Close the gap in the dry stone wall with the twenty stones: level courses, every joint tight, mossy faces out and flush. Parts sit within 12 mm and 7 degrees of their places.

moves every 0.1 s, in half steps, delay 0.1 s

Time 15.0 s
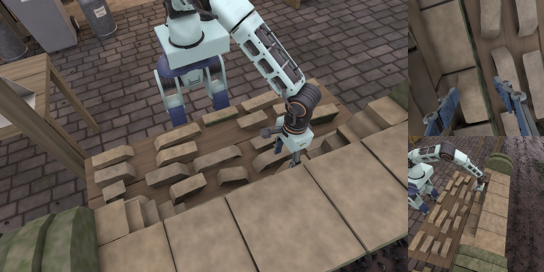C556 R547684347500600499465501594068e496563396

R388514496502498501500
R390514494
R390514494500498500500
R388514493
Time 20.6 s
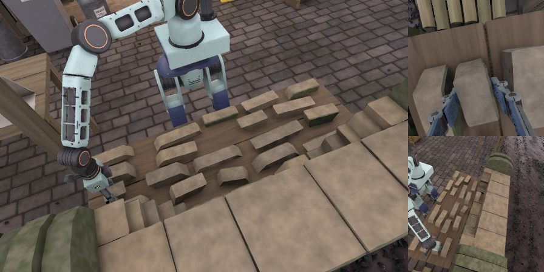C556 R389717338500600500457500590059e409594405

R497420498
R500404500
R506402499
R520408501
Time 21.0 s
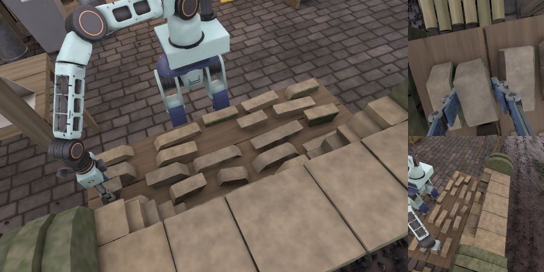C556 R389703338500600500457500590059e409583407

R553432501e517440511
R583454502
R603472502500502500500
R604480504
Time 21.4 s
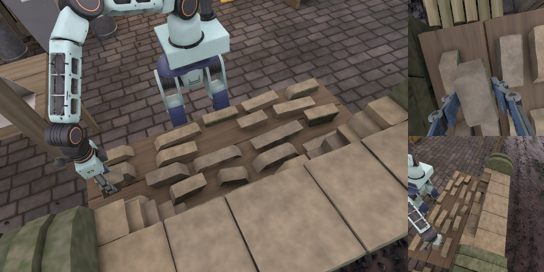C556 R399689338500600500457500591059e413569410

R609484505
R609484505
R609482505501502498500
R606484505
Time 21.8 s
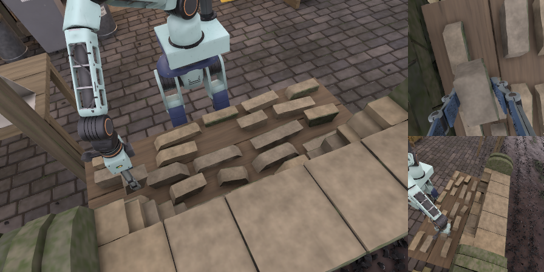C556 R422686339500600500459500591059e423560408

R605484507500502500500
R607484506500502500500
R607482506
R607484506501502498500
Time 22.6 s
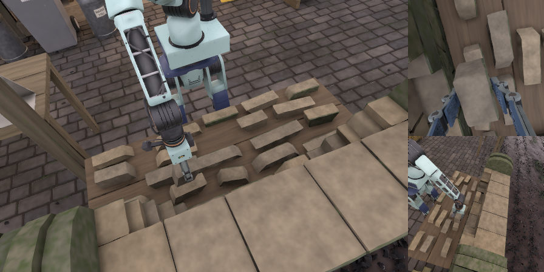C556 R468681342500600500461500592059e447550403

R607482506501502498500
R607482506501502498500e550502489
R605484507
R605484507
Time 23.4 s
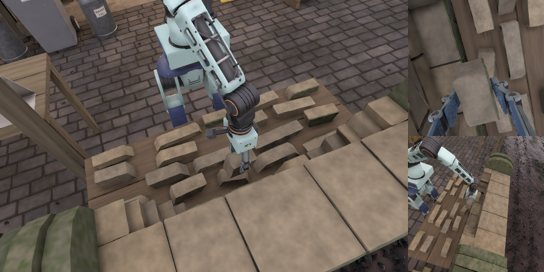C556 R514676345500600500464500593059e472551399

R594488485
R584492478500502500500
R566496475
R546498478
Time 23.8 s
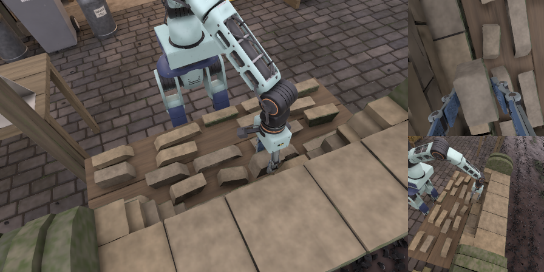C556 R535674342500600501465499594059e484557396

R521496486
hold
R499494502
hold
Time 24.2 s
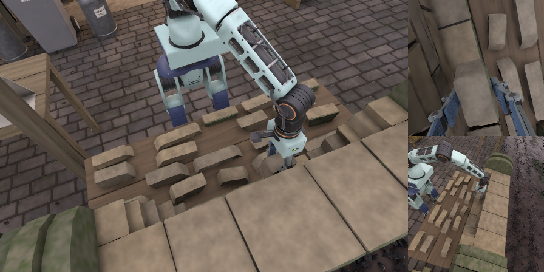C556 R541675339500600500466500594059e489561395

hold
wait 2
R499492502
hold
hold
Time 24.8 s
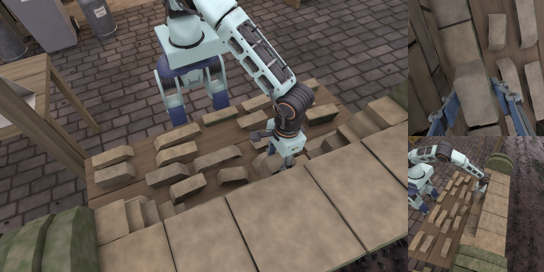C556 R541675339500600500465500594059e488561395

hold
R500516503
R500538503
R500556500
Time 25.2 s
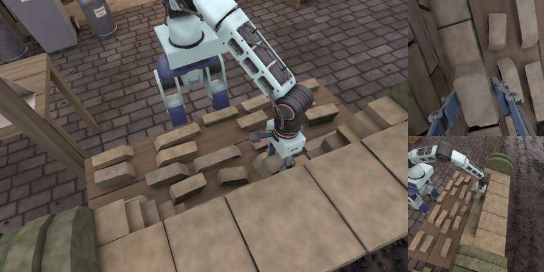C556 R541677339500600500465500594059e489561394

R498558499
R500554500
R500542500
R500532500
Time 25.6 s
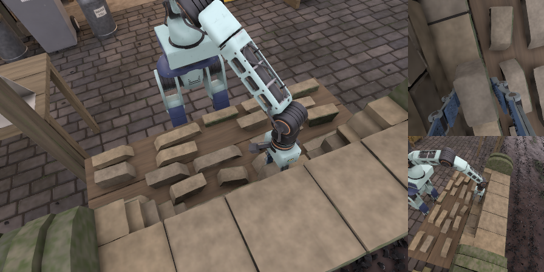C556 R541691339500600500465500594059e491569391

R499526502
R500514500
R499508502500500500512
hold
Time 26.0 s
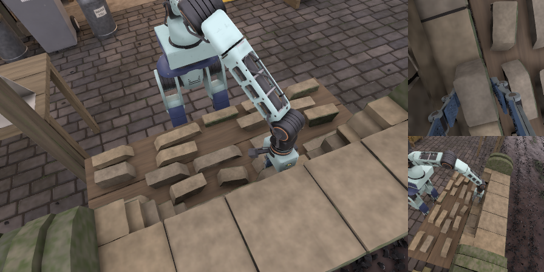C556 R541696339500600500465500594059e492573390

hold
hold
hold
hold
hold
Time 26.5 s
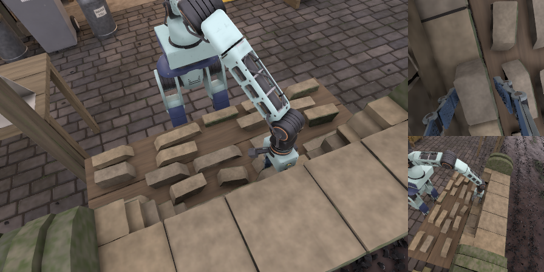C556 R541696339500600500466500594071e492573390

hold
hold
R500502500
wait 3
R500476500
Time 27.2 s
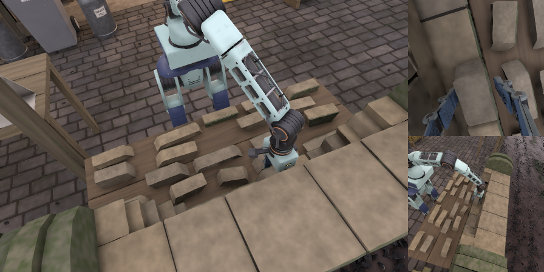C556 R541696339500600500465500594071e492573390

R497450500
R485436503
R465442505
R434468509
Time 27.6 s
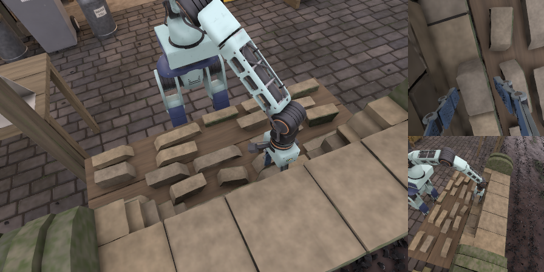C556 R540688339500600500465500594071e490567392

R408496513500500500506e438466507
R396514512e435476505
R395516513502502501500e437480506
R395516513
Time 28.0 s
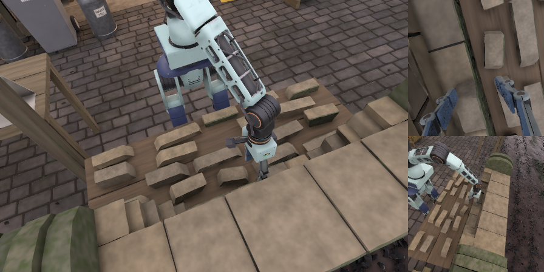C556 R522685342501600499466501594077e478559394

R395516513
R394516515500502500500
R396514515
R395514513
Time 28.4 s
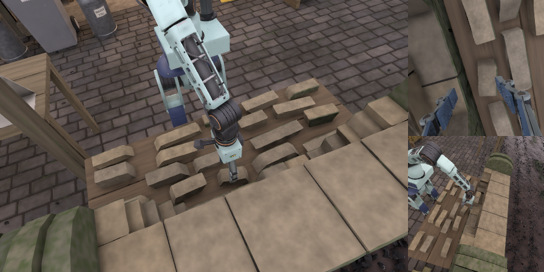C556 R499689345501600500467500594077e464555396

R392516514
R395516513
R398516513500502503500
R396516515
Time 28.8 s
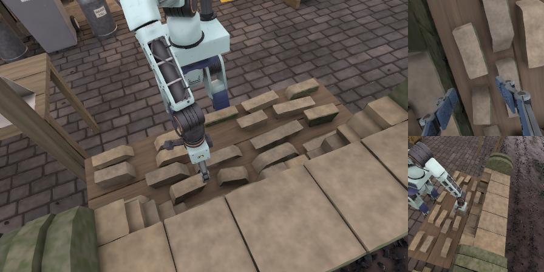C556 R476692348501600500467500595077e451554399

R394516515
R394516515500502500500
R395516513
R395514513
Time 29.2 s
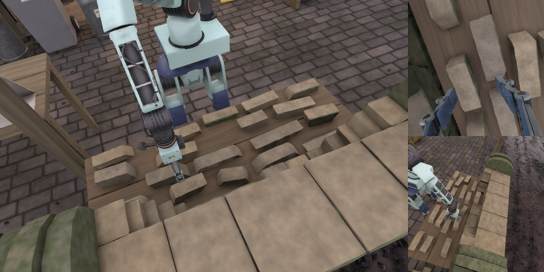C556 R453695351500600500469500595077e439555402

R396514515
R392516514499502502500
R392516514
R396514515500502500500
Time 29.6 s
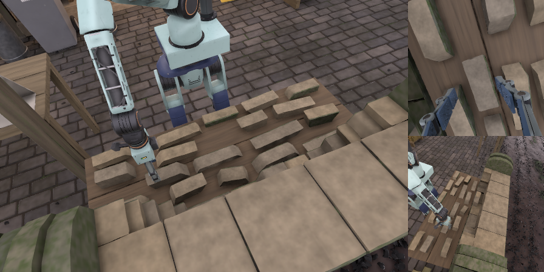C556 R430699354500600500469500595077e425559407

R394514515502502501500
R394514515
R396516515
R398516516499502502500
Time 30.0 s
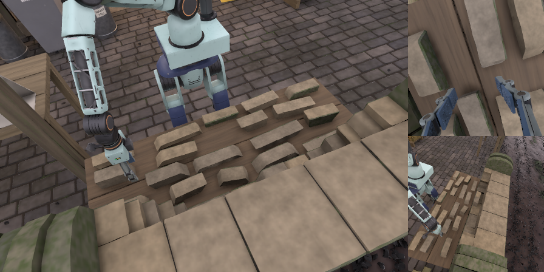C556 R408702356501600500470500595077e413565413

R408514513
R423510510
R444508506
R471504505
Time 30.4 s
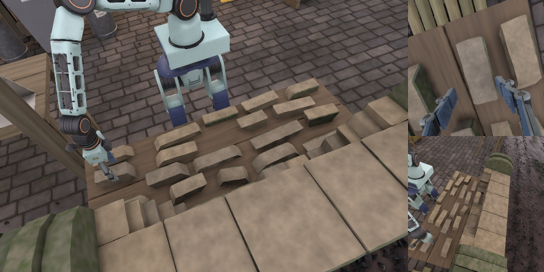C556 R388705359501600500471500596077e404572418

hold
hold
hold
hold
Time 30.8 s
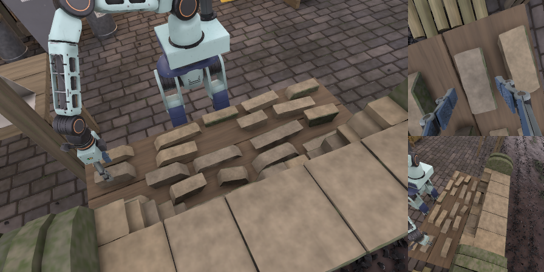C556 R384705360500600500471500596077e403573419

hold
R500498497
hold
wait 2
R504516501
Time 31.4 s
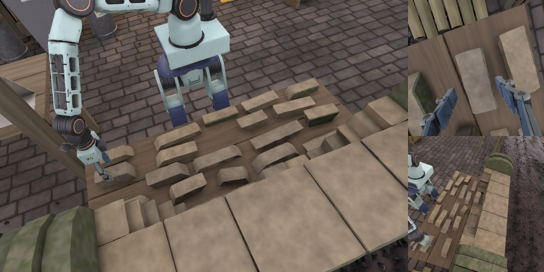C556 R384705359500600500471500596077e403573419

R507532501500498500500
R504542501
R500540500
R500536500
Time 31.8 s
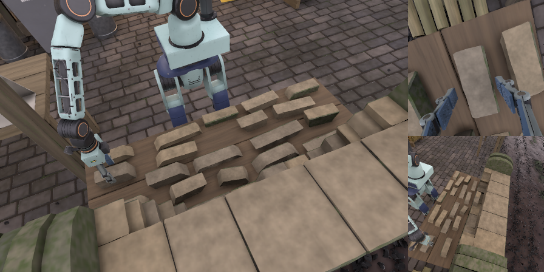C556 R385711360500600500470500595077e402577417

R500530500
R500516500
R500504500
hold
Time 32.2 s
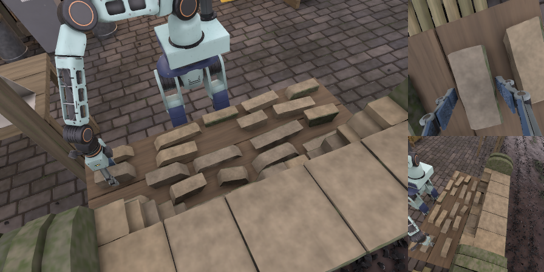C556 R385717360500600500470500595077e402581416

R500500500500500500467
hold
hold
hold
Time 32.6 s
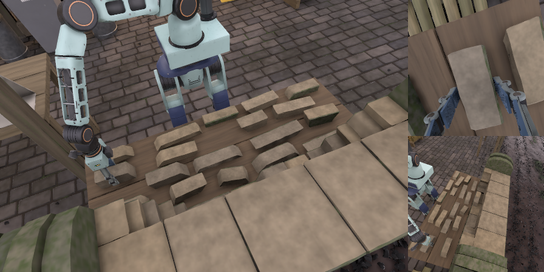C556 R385717360500600500470500595064e402581416

hold
hold
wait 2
R502476494
R502450494
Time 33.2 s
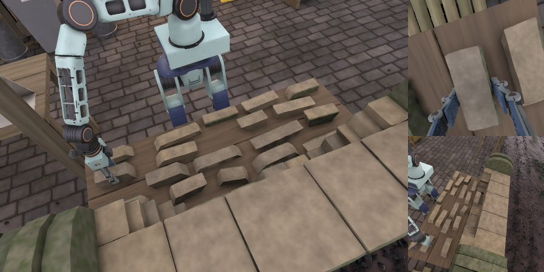C556 R385717360500600501470500595059e402581416

R498418496
R498394499
R505392497e509436527
R519404492e514444521
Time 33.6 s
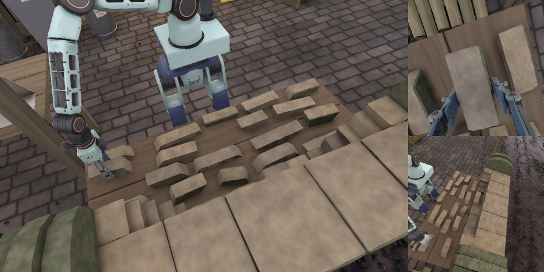C556 R385701360500600500470500595059e403571420

R548426485500498500500e529450502
R574442474
R596460469
R600470467500498500500
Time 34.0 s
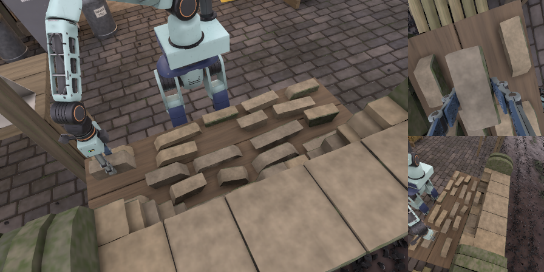C556 R397688356500600500469500595059e409560421

R599476469
R599474469
R600474470500498500500
R603474470
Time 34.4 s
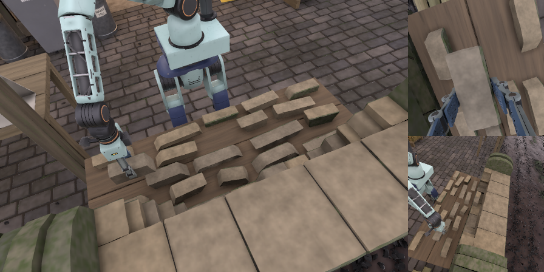C556 R418684349500600500469500595059e419555415

R601474473498498499500
R600472470
R600474470498498499500
R600476470
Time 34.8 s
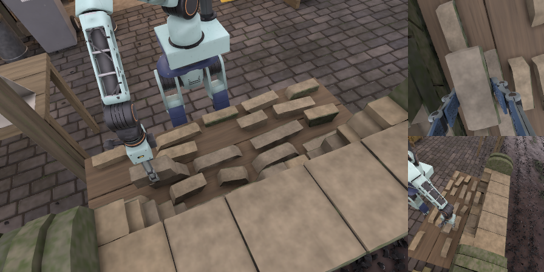C556 R440680343500600500467500595059e430552409

R600474470500498500500
R598474470
R595478468498498499500
R591480465
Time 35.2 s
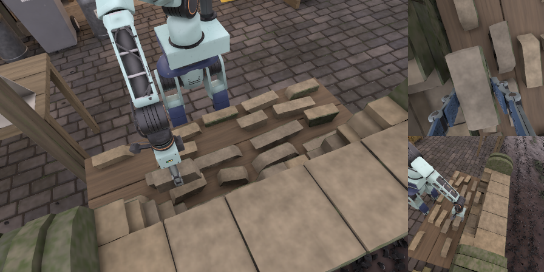C556 R461677336500600500466500594059e441552404

R587482462
R580484461
R576488459
R571490459
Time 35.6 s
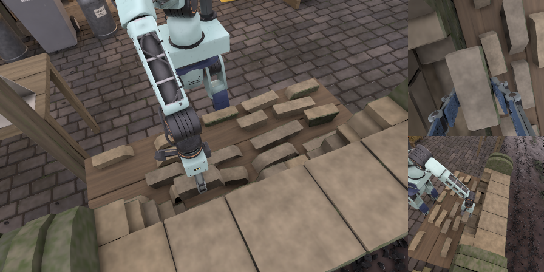C556 R480675328500600500466500594059e452556397

R557490466
R541490474
R522490485
hold
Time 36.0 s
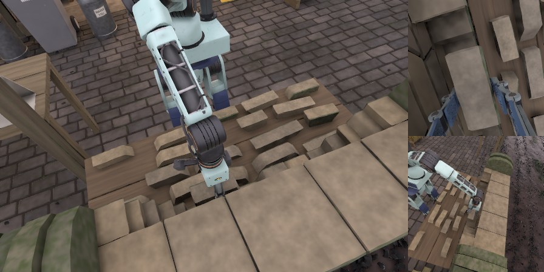C556 R492675321500600500466500594059e460563392

hold
hold
hold
hold
R499488502
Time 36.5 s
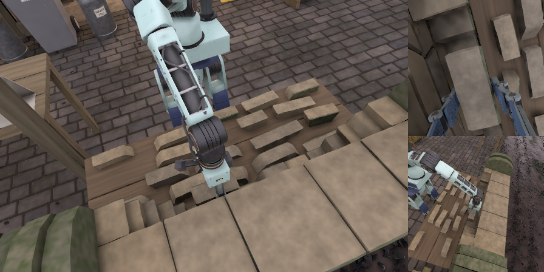C556 R492675320500600500466500594059e461563392

R500488503
R500488503500500500500
hold
hold
hold
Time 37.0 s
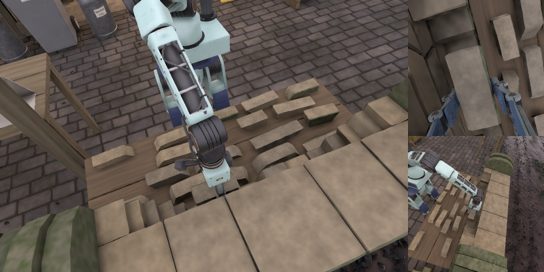C556 R492675321500600500466500594059e461563392

R494504501
R488522498
R482536496e488528486
R479540494
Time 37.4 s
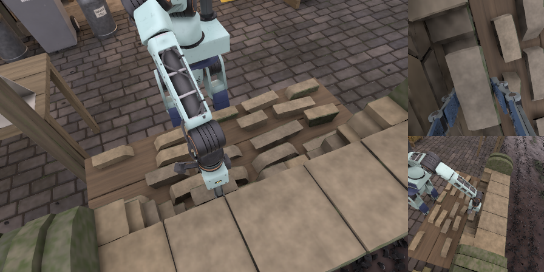C556 R490680320500600500466500594059e460565391

R479542494
R481538495
R484532498
R488522496
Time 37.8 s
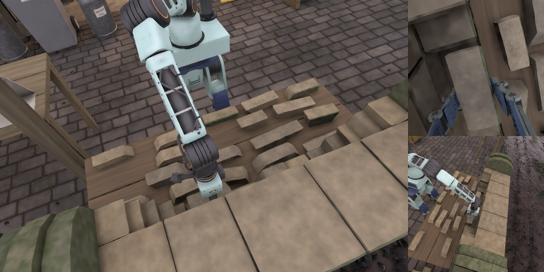C556 R486691319500600500466500594059e458572388

R490516497
R491512498
R494504501
R497504500500500500512
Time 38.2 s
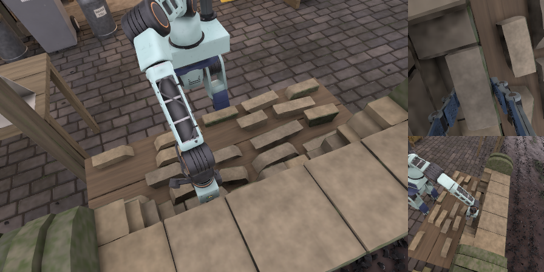C556 R484696318500600500466500594059e457577386

hold
hold
hold
hold
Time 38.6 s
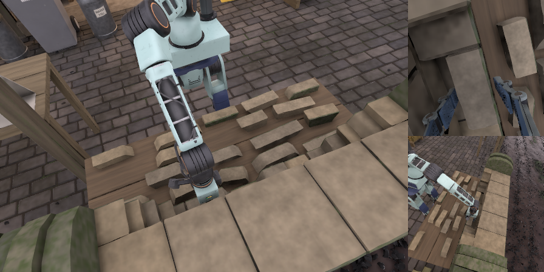C556 R484696318500600500466500594071e457577386

hold
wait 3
R500502500
hold
hold
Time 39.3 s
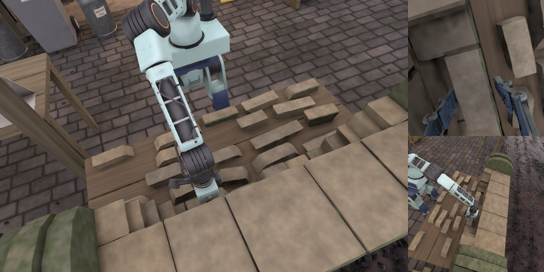C556 R484697318500600500466500594071e457578386

hold
R500474500
R500450503
R505434517
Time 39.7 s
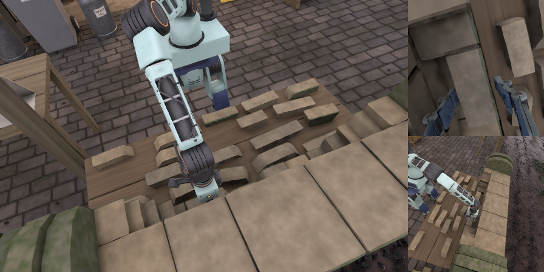C556 R484693318500600500466500594071e457576386

R511436537
R523460564
R537488588
R555506592
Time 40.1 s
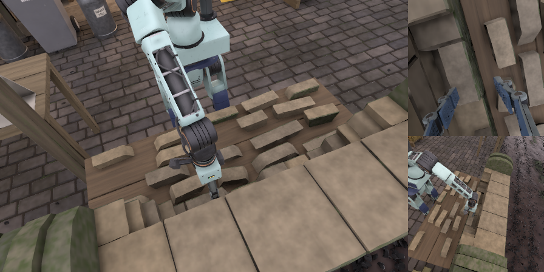C556 R487683329500600500466500594071e457563392

R569510583
R582514573502502501500
R591516565501504498500
R594518562501504498500
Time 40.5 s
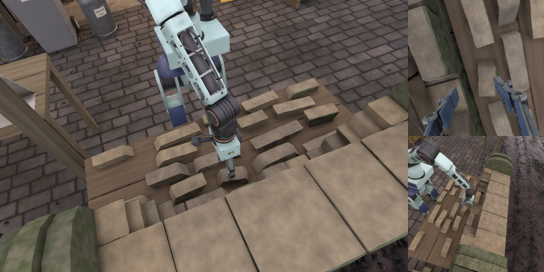C556 R503685346500600499467500594071e464554397

R591516559
R592516561503502500500e559500503
R594516562e560504504
R594518562500502500500e565504508
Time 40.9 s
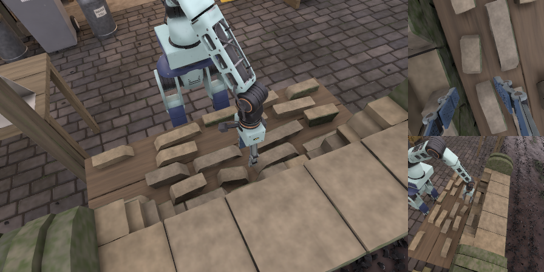C556 R522689359500600500469500595071e478552398

R591516562500502500500
R591516562501504498500
R594516562
R594516562500502500500
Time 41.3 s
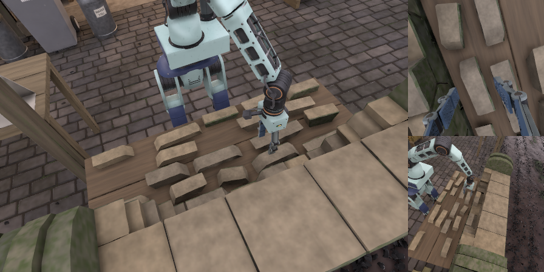C556 R542692373500600500471500596071e493554401

R591516562500502500500
R590516561501502498500
R591516562501502498500
R594516562501504498500
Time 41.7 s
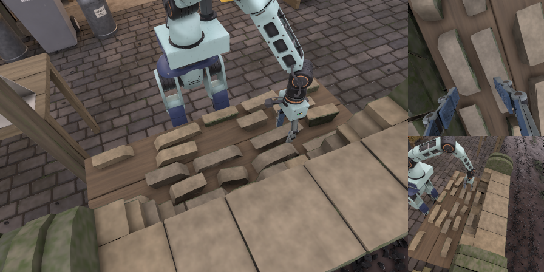C556 R562696386500600500473500596071e508557405

R592516561
R591516562498502499500
R591516562498502499500
R590514561
